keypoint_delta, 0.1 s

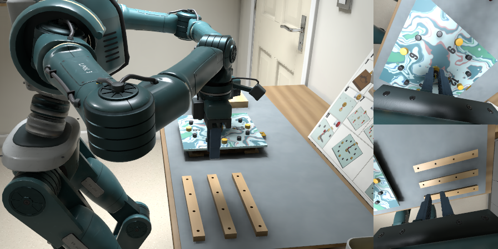R 56 378 708, 0 100 1, 11 1 -99, 21. L 90 432 981, 0 100 0, 88 0 48, 12. Base. Camera 498, 0 41 91, 100 0 0

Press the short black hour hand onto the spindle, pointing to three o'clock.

R500500500501499495500499504 L500500500496500498504500502 B500500500
